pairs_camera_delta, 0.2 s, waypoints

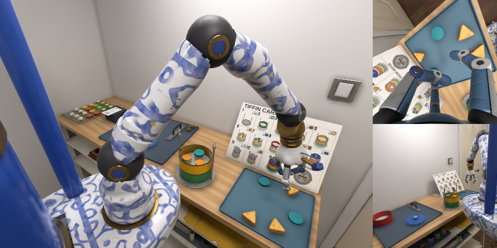R 358 187 641, 25 87 43, -96 14 26, 54, tips 0 23 112, 35 20 147, -36 20 146. Base. Camera 648, 0 -87 -50

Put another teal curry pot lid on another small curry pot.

position x=+32 y=+46 z=-1 rotation rx=+0.1 ry=+6.9 rz=+2.1 grip=+1 thumb thumb_x=+0 thumb_y=+0 thumb_z=+2 index index_x=+0 index_y=+0 index_z=+0 middle middle_x=+0 middle_y=+0 middle_z=+0 | base forward=+0 left=+0 turn_left=+0.0
